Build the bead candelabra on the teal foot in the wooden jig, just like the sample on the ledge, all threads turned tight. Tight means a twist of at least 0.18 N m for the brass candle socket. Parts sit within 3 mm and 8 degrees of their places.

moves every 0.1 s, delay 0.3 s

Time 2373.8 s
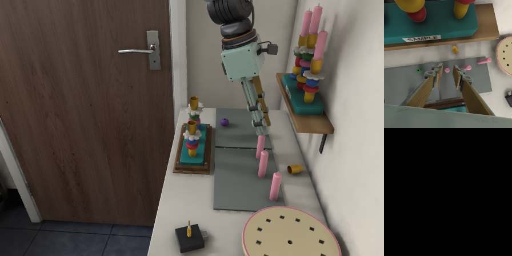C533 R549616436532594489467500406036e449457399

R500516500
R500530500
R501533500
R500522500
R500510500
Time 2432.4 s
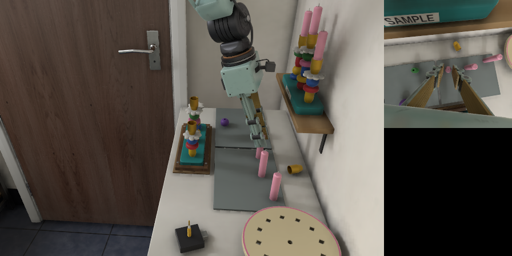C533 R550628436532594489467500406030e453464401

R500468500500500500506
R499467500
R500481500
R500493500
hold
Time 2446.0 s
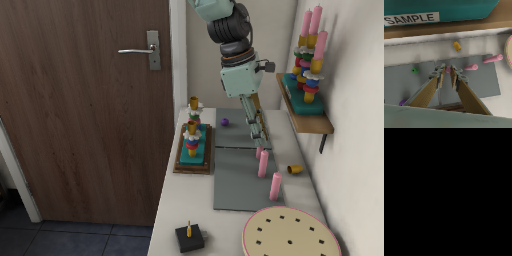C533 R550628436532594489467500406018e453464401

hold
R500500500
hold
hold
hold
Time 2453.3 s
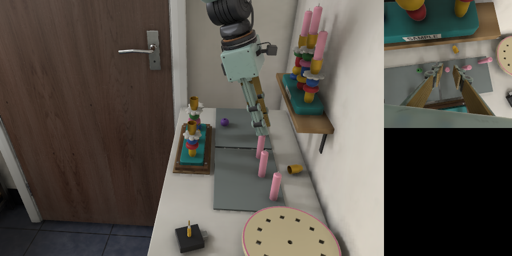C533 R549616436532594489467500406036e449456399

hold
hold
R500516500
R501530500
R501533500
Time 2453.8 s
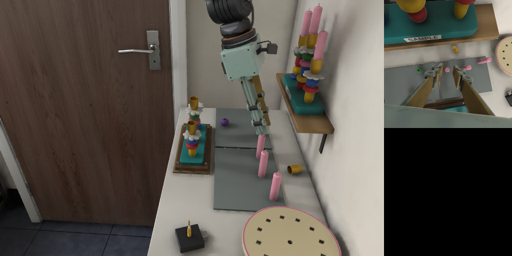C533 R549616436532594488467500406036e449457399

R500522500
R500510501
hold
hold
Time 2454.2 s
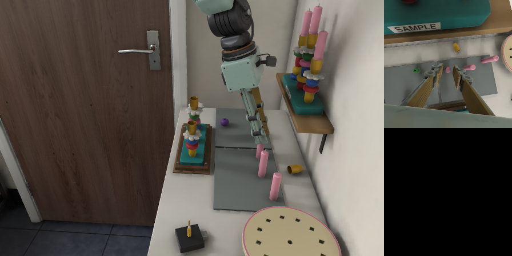C533 R550626436532594488467499406036e453464401

R499499499501500500478
hold
hold
hold
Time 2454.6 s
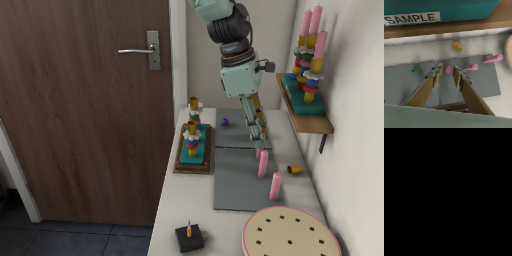C533 R550628436532594488467500406036e453464401

hold
hold
R500500500500500500493
R500500500500500500504
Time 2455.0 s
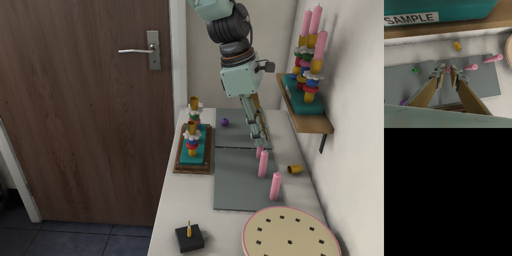C533 R550628436532594489467500406018e453464401

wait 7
R500491500
R500484500
R500490500
R500504500
R501512500
R500510500
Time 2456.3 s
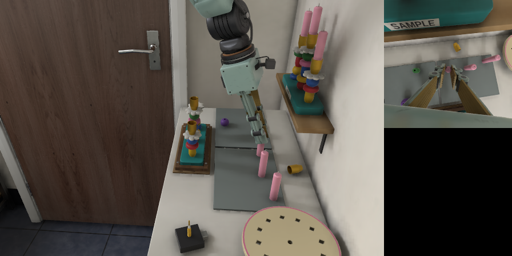C533 R549624436532594489467501406018e451461400

R500506500
hold
hold
hold
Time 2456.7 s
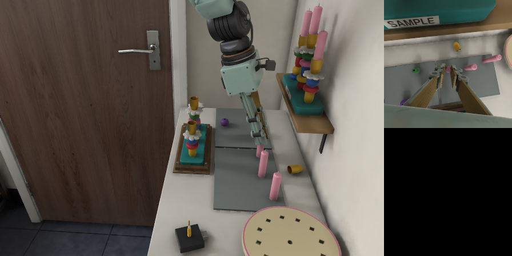C533 R550628436532594489467500406018e453464401

R500501500500500500511
hold
hold
hold
hold
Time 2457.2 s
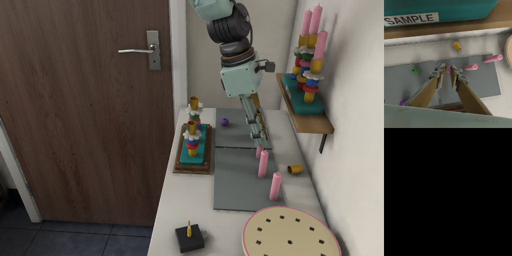C533 R550628436532594489467500406019e453464401

hold
hold
hold
hold
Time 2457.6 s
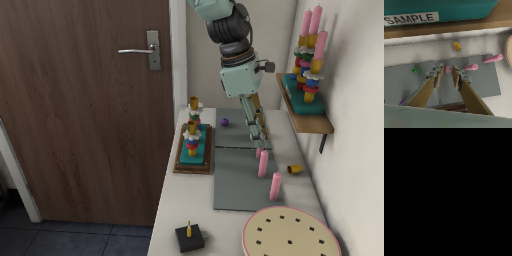C533 R550628436532594489467500406030e453464401

hold
hold
hold
hold
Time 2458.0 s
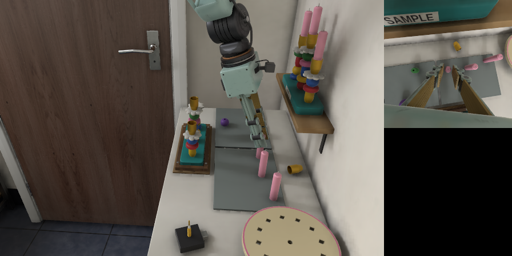C533 R550628436532594489467500406030e453464401

R500483500
R500467500500500500506
R499466500
R500481500
R500494500
hold
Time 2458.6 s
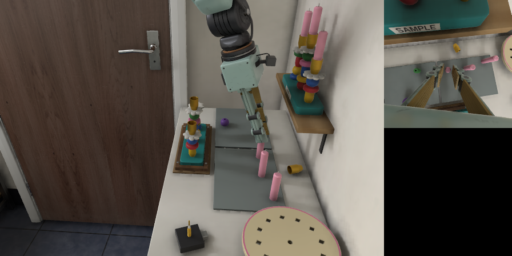C533 R550619436533594489467501406030e449457399

R500499500
hold
hold
hold
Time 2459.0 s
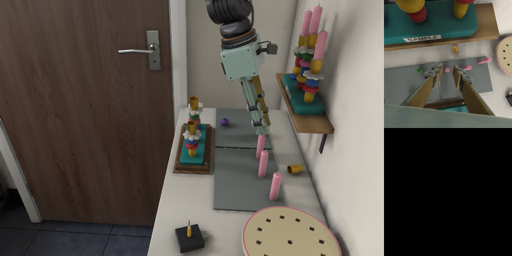C533 R549616436532594489467501406036e449456399

R501516500
R501530500
R501533501
R500522500500500500500
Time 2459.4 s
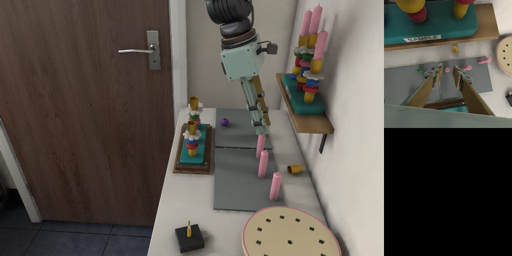C533 R549616436533594489467501406036e450458399

R500510500
R500505500
hold
R500499500500500500478
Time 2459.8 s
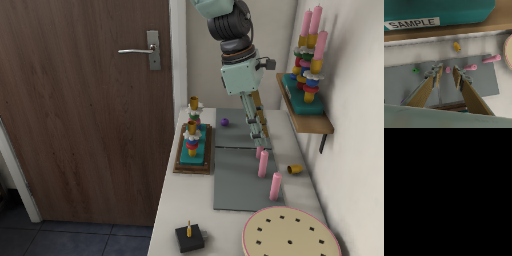C533 R550628436532594489467500406036e453464401

hold
hold
hold
hold
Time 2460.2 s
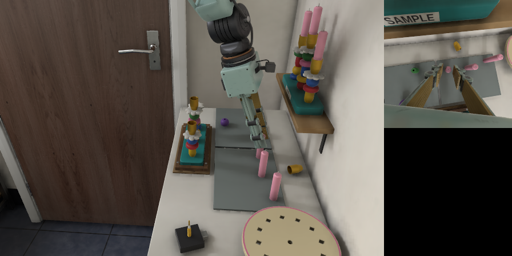C533 R550628436532594489467500406023e453464401

hold
R500500500500500500493
R500500500500500500504
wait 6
R500491500
R500484500
R499490500
R500504500
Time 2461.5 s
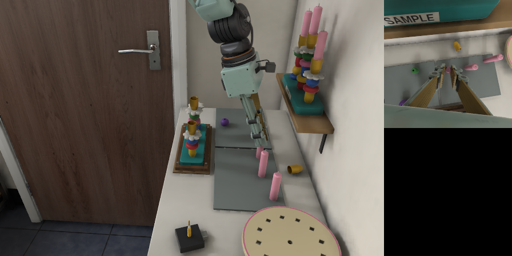C533 R550628436532594489467500406018e453463401

R501512500
R500510500
R500507500
hold
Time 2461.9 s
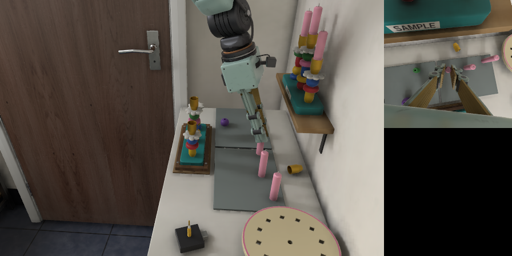C533 R550626436532594488466500406018e452463401

hold
hold
R500500500500500500511
hold
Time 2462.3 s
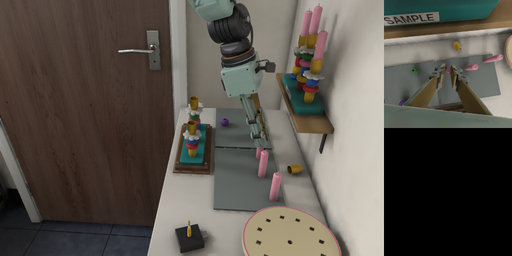C533 R550628436532594489467500406018e453464401

hold
hold
hold
hold
hold
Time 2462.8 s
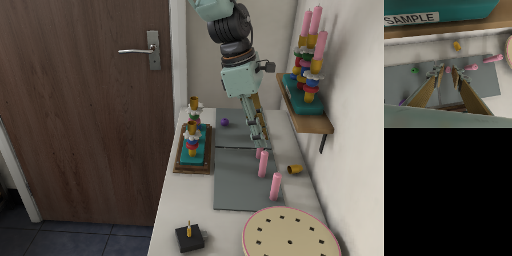C533 R550628436532594489467500406030e453464401

hold
hold
hold
R500483500
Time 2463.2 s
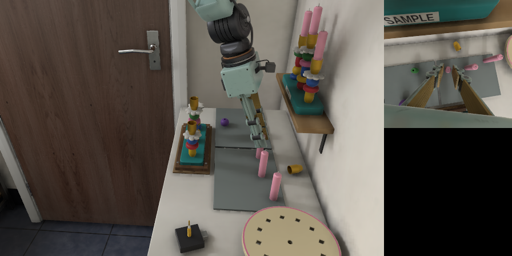C533 R550628436532594489467500406030e453464401

R500467500500500500506
R499466500
R499480500
R499493500
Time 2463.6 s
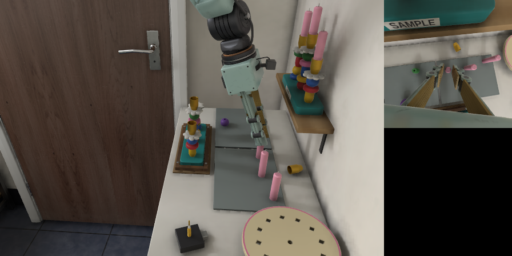C533 R550619436533594489467500406030e451460400

hold
hold
hold
hold
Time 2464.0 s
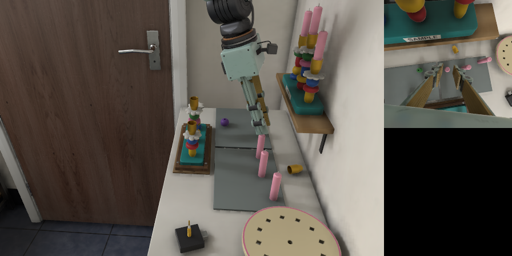C533 R549616436532594489467500406036e449456399

hold
R501515500
R501529500
R501533500
R499523500
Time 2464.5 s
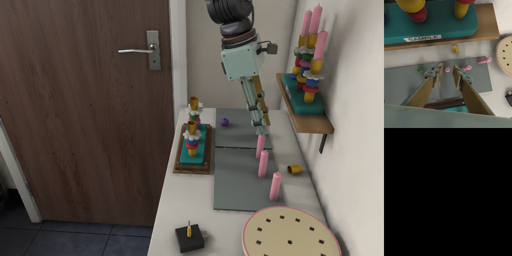C533 R549616436532594489467500406036e450458399

R500510500
R500504500
hold
R500500500500500500478
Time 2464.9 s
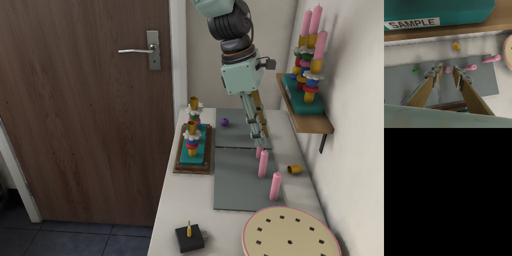C533 R550628436532594488467500406036e453464401

hold
R500500500
hold
hold
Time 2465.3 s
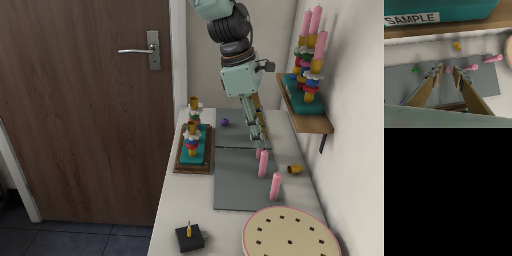C533 R550628436532594488467500406036e453464401

hold
hold
R500500500500500500493
R500500500500500500504
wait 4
